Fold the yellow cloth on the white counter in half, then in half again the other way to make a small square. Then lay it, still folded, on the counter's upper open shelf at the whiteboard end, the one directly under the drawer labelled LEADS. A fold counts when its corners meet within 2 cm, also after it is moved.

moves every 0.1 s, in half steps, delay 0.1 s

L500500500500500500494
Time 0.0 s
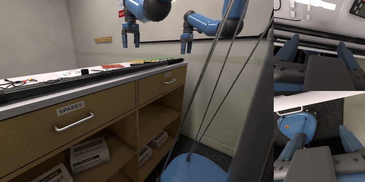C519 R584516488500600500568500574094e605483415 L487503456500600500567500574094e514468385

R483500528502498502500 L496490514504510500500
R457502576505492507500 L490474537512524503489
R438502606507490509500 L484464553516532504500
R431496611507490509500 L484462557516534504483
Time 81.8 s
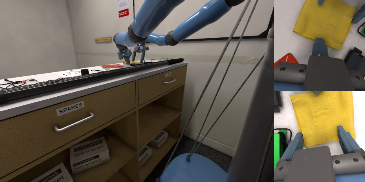C519 R495534535475595483423491563084e556490482 L477535519522579557591503459000e497485413

L505494513
L505502511
L503506506
L500510502
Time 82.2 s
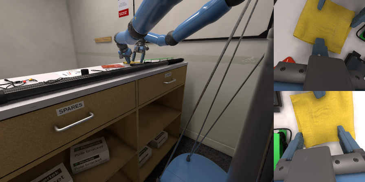C519 R495534535475595483423491563084e556490482 L478534521523579557591504459000e497481415

hold
hold
L500504502
hold
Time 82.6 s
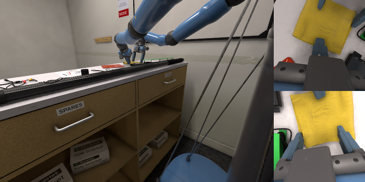C519 R495534535475595483423491563084e556490482 L478535521523579557591504459000e497481415

hold
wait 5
L498506498
L494504495
L492504495
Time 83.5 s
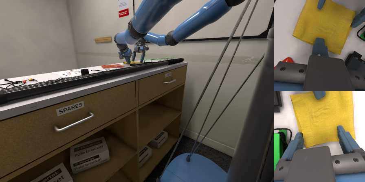C519 R495534535475595483423491563084e556490482 L478535521523579557591504459000e497481415

L494506495
L496506496
L496506496
hold
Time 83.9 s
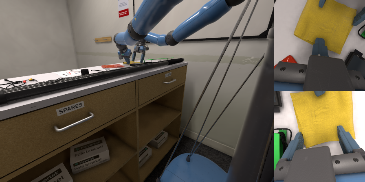C519 R495534535475595483423491563084e556490482 L477535520523579557591504459000e497482414

hold
R500508502
hold
R500506500
R500502500
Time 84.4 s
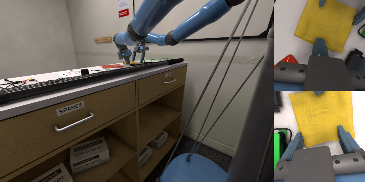C519 R495534535475595483423491563085e556490482 L477535520523579557591504459000e497483414

R500498500500498500500
R502498496
R503500494500500500500
R500506496
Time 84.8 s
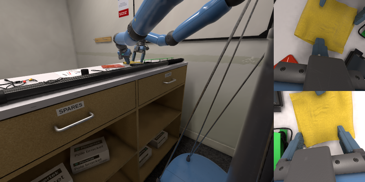C519 R495534535475595483423491563085e556490482 L477535520523579557591504459000e497483414

R496508498
R498508500
R498506500
hold
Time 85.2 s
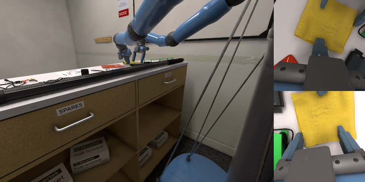C519 R495534534475595483423491563084e557491481 L477535520523579557591504459000e497483414

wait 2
R498508500
R502508502
R503508506
R505508509
R505508509
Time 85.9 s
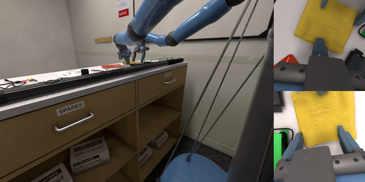C519 R495534534475595482423491563085e557491481 L477535520523579557591504459000e497483414

R503508506 L500506500
hold
hold
hold
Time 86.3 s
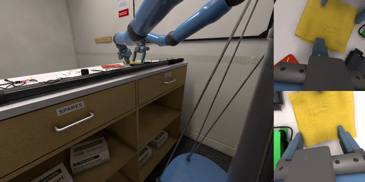C519 R496534535475595482423491563085e557490482 L477535520522579557591504459000e497483414

R497506506
R493506509
R491506511
R491506509
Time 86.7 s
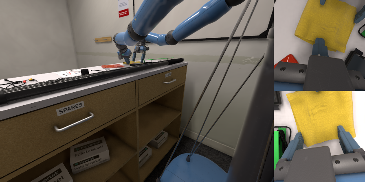C519 R495534536475595482423492563085e556489483 L477535520522579557591504459000e497483414

R491506509
R491506507
R493506505 L500506502
hold
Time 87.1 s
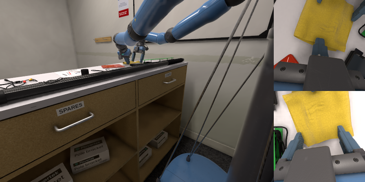C519 R494534538475595482423492563085e555485484 L477535520522579557591504459000e497483414

hold
R498502502505498507496 L504506504
R498500502509498513490 L505506507
R500498500510496515481 L506502505
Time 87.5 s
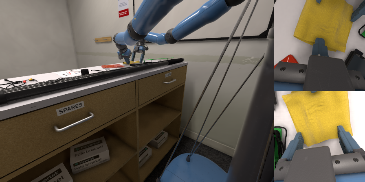C519 R494534538473595484423488562085e556486483 L477535520522579557591504459000e497482414

R504498498512494515468 L506496501
R509500493509494511500 L509480491496504502500
R511502489505494507488 L512464479494506503500
R513502489502492504500 L515462471494506503500
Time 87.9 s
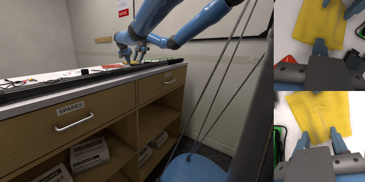C519 R495533537465593490422477558052e560496480 L479532519523580555590503457000e497484414

R513504489500494500500 L518472468492508503500
R509506493498496496500 L515478471
R502508498495498493500 L510486479
R500510500489500487500 L506494487
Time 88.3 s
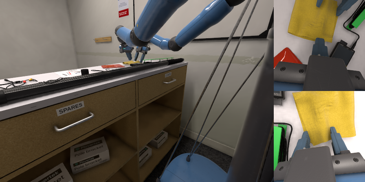C519 R497534535466593488419478555051e561499478 L482526513523583551589503454000e499490411

R500512500486500480500 L503498494
R500512500486500480500
R502512500488500483500
R502510498 L500500500
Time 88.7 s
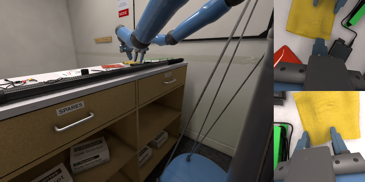C519 R497535535478595479418493556052e557489483 L483525511523583551589503454000e500493410

hold
hold
hold
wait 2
L500498500
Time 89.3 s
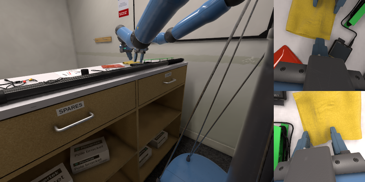C519 R497535535480595478417496556052e555485484 L483525511524583551589503454000e500493410

hold
hold
hold
L507502513507498509539
L511504527514496516500
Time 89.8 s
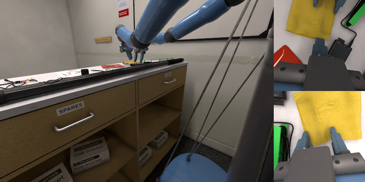C519 R497535535480595478417496556052e555485484 L483525511523583551589503454000e500493410

L516508538518496516500
L516514540518494516500
R502506500502500504500 L516520534520492516500
R502504498505500509500 L518524522521494514500
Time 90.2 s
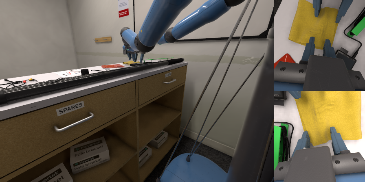C519 R497535535480595478417496556052e555485484 L486527518512578561589519458032e505497409

R502502498509500513500 L513522511513496509500
R502500498511500513500 L506518505
R502500498509500513500 L502516502
R500502500507500513500 L500512500
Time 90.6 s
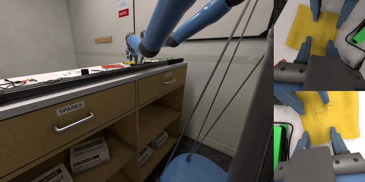C519 R497534535472595484418486555052e559493481 L488531521504572569588530464039e510503406

L496508502
R498504502 L493508505
L489508509
R496504504 L489508511
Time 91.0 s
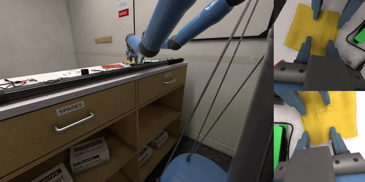C519 R497534535467593487419479555052e561497479 L488532522504572569588530464039e509502406

L491508507
hold
hold
hold
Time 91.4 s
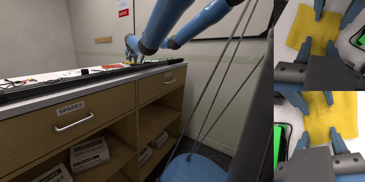C519 R497534535467594486419480555052e560496480 L487532523505572569588529464039e508500408

R498504502500496500508 L498498500
R496504502500490500500 L496488498498500500500
R494504499498486498500 L495480493492504495500
R496506498497486494500 L493474487483506490500
